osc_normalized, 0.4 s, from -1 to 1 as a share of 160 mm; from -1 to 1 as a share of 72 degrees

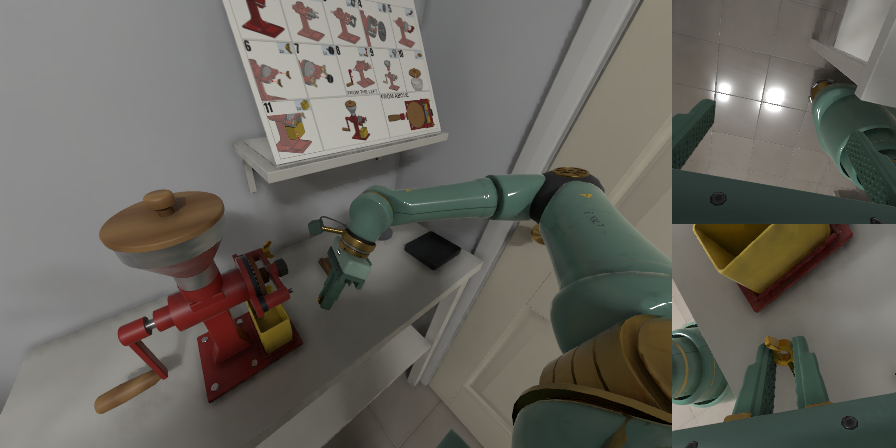R 424 -199 67, 0 53 -85, 91 -36 -22, 16. L 330 465 182, 0 0 -100, 0 -100 0, 110. Base. Head -34 34. Camera 171 -50 456, 68 -47 -56, -57 -83 0

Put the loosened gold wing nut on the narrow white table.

[0.025, -0.123, -0.062, -0.213, 0.043, -0.084, 1.00, 0.000, 0.000, 0.000, 0.000, 0.000, 0.000, -1.00, 0.000, 0.000, 0.000, 0.000, 0.000]
